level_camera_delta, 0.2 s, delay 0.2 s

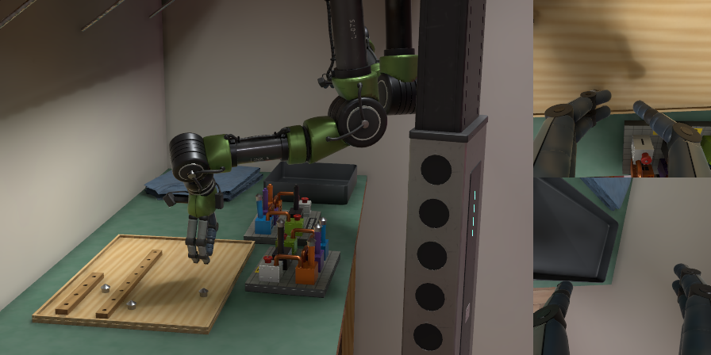R 201 386 2352, -21 67 71, -18 -74 64, 126, tips 0 -75 146, 12 74 147, -12 74 147. L -132 577 1609, 0 100 2, 29 -2 96, 28, tips 0 23 145, 12 -22 147, -12 -22 147. Base. Camera 1481, 0 25 97, 100 0 0

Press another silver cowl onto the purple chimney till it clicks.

R500500500500500500500t500500500i500500500m500500500 L501528448498494500501t500500500i500500500m500500500
